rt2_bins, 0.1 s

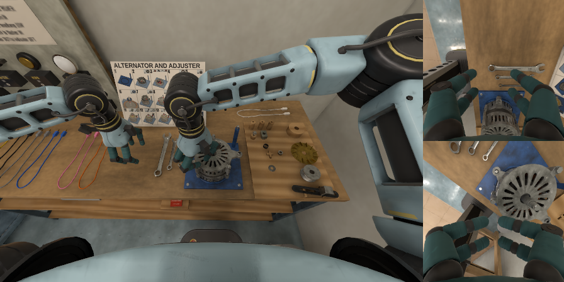R 334 39 184, -7 -5 -100, 64 -76 0, 12, tips 19 -14 109, 19 14 109, -19 14 109, -19 -14 109. L 379 260 164, 1 0 -100, 100 0 1, 55, tips 19 35 132, 19 -36 131, -19 -35 131, -19 35 131. Base. Head 0 54. Camera 126 2 577, 58 0 -81, 0 -100 0

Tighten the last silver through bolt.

0 128 128 125 128 128 128 228 128 128 128 128 128 128 128 128 128 128 128 128 128 128 128 128 128 128 130 128 128 128 128 128 128 128 128 128 128 128 128 128 128 128 128 128
